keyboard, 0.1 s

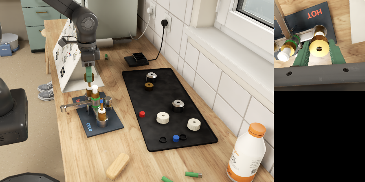R -167 541 890, 0 100 0, -19 0 98, 37. Base. Camera 670, 2 56 83, 100 -4 0

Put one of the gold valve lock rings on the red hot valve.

> f5 x10
